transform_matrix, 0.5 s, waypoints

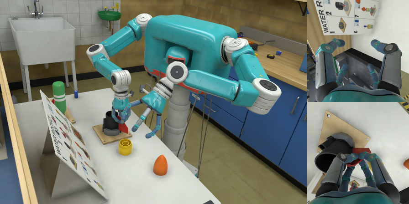R 402 -45 853, -1 4 -100, 51 86 3, 5, tips 0 -9 122, 9 0 123, 0 10 123, -9 0 123. L 584 229 1049, 62 -16 -77, -70 -55 -45, 82, tips 0 48 123, 47 0 123, 0 -48 123, -47 0 123. Base. Camera 1068 689 1512, -67 -56 -48, -67 74 9
right matrix: -0.859 0.512 -0.011 0.402 0.512 0.858 0.037 -0.045 0.028 0.027 -0.999 0.853; gripper: 0.005; thumb: 0.000 -0.009 0.122; index: 0.009 0.000 0.123; middle: 0.000 0.010 0.123; ring: -0.009 0.000 0.123
left matrix: 0.354 -0.703 0.617 0.584 -0.819 -0.552 -0.159 0.229 0.452 -0.449 -0.771 1.049; gripper: 0.082; thumb: 0.000 0.048 0.123; index: 0.047 0.000 0.123; middle: 0.000 -0.048 0.123; ring: -0.047 0.000 0.123
base: 0.000 0.000 0.000

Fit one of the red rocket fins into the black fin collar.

right matrix: -0.858 0.513 -0.012 0.403 0.512 0.858 0.036 -0.060 0.029 0.025 -0.999 0.908; gripper: 0.025; thumb: 0.000 -0.020 0.123; index: 0.020 0.000 0.123; middle: 0.000 0.019 0.123; ring: -0.019 0.000 0.123
left matrix: 0.355 -0.703 0.616 0.584 -0.819 -0.552 -0.159 0.228 0.452 -0.448 -0.772 1.049; index: 0.048 0.000 0.123
